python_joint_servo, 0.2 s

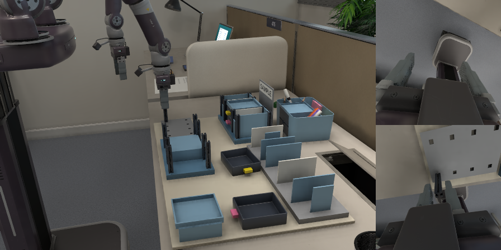R joints -31 64 24 66 0 25 35, 444 45 95, 0 0 -100, -5 -100 0, 28. L joints 19 28 43 115 -1 -6 -9, 290 269 176, -1 0 -100, 17 -99 0, 94. Torso joints 840. Base. Camera 313 -1225 534, 16 91 -39, 98 -19 -5
right.servo_j([-0.549, 1.125, 0.423, 1.159, -0.007, 0.436, 0.603])
right.gripper.move(0.028)
left.servo_j([0.337, 0.482, 0.757, 2.002, -0.010, -0.096, -0.154])
left.gripper.move(0.094)
torso.move(0.840)
base.move(0.000, 0.000, 0.000)

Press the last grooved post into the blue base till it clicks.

right.servo_j([-0.549, 1.120, 0.428, 1.164, -0.007, 0.427, 0.602])
